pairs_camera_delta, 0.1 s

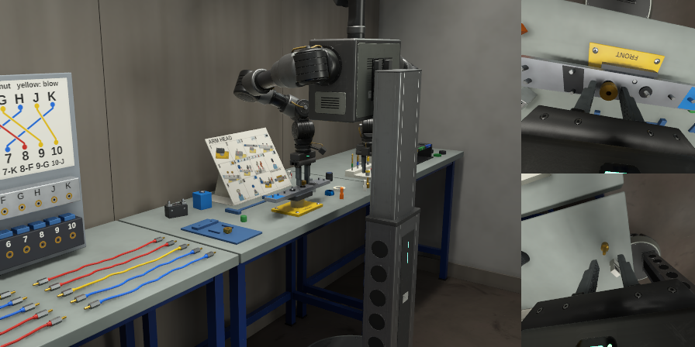R 490 -12 2460, 1 98 21, 79 13 -60, 35. L 169 32 2165, 1 98 22, -66 17 -73, 42. Base. Camera 613, -1 -98 -22

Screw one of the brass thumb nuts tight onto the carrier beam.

R: position x=+0 y=+0 z=+0 | L: position x=-1 y=-1 z=+0 rotation rx=-0.3 ry=-26.8 rz=-6.0 | base forward=+0 left=+0 turn_left=+0.0
